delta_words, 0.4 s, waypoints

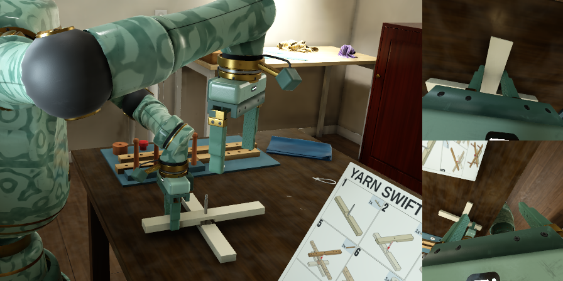R 50 267 692, 0 100 -1, -45 -1 -89, 110. L -62 553 974, 0 100 0, -35 0 94, 35. Base. Camera 585, 2 34 94, 100 -5 0

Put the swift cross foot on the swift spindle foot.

R right 1 down 1 tipaway 0 L down 18 tipaway 0 close 9 B500500500
